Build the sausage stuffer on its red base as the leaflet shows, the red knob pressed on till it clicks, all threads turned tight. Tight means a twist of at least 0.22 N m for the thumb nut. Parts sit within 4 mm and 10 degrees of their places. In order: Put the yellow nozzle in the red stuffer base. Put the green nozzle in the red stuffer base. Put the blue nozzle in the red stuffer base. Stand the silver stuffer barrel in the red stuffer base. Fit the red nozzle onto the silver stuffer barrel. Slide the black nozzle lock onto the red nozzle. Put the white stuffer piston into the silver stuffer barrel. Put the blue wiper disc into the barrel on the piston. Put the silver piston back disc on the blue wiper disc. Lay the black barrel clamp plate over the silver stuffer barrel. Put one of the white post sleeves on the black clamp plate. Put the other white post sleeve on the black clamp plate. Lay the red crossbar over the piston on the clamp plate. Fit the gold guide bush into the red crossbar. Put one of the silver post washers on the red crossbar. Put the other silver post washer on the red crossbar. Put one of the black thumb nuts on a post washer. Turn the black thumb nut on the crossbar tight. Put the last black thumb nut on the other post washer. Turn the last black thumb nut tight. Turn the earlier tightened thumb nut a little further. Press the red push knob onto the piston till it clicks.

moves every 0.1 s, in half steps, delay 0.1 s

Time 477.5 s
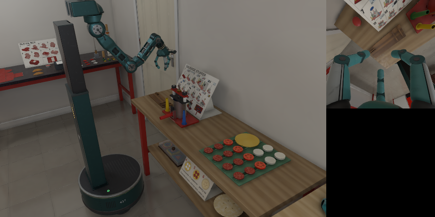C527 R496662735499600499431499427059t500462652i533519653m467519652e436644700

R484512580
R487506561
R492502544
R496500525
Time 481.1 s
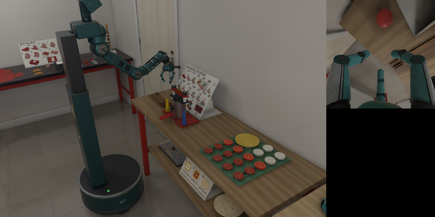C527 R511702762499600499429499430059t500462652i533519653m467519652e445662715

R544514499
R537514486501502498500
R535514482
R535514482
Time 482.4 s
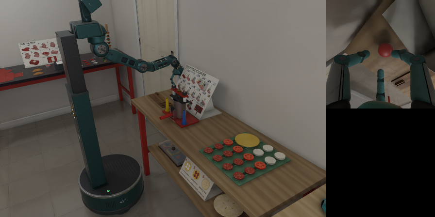C527 R527709756500600500427500431059t500462652i533519653m467519652e456651713

hold
hold
hold
R503510495
R504522488
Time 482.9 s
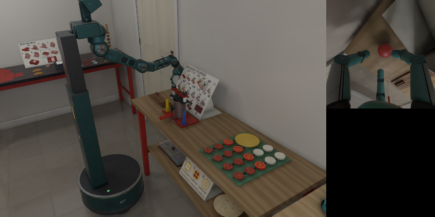C527 R528710755500600500427500431059t500462652i533519653m467519652e456651713

R506528485
R506530485
R507526488
R505522491
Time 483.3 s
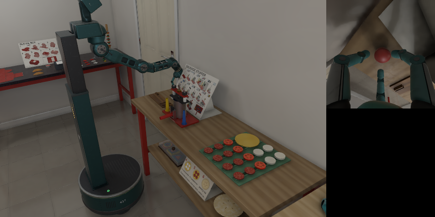C527 R529716752500600500427500431059t500462652i533519653m467519652e457650711

R503518495
R501512498
R500506500
hold
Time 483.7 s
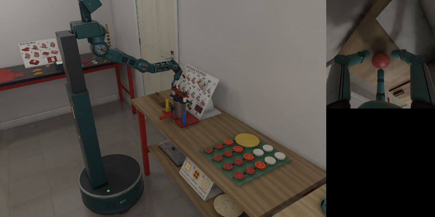C527 R529719752500600500427500431059t500462652i533519653m467519652e458649711

hold
hold
Rt500505500i496497500m504498500
hold
Rm504498500
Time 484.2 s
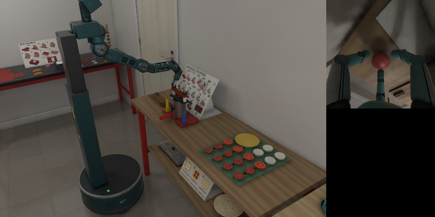C527 R529719752500600500427500431053t500465652i530517653m469518652e458650711

Rt500504500i496497500m504498500
Rt500504500i496497500m504498500
Rt500504500i496497500m504498500
Rt500504500i496497500m504498500
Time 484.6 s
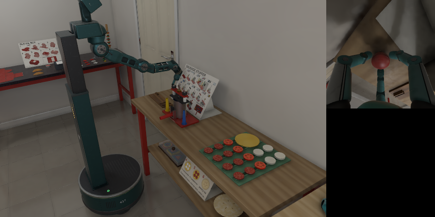C527 R529719752500600500427500431043t500470652i526515653m474515652e458650711

Rt500504500i496497500m504498500
Rt500505498i493496497m506496498
Rt500517493i478487489m521488490
Rt500527486i466480477m534481478
Rt500530484i463479474m537479475
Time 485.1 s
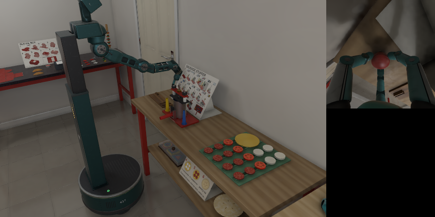C527 R529719752500600500427500431039t500472652i524514652m475514652e458650711

R499494502
R498484504
R495478509
R491474516
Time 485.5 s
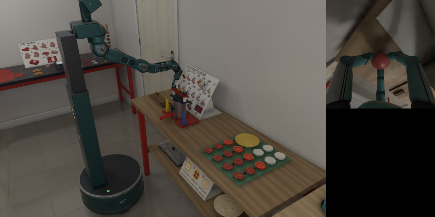C527 R529716753500600500427500431037t500473651i523513652m476514651e457650711

R486472522
R480472525
R471476525
R464482521
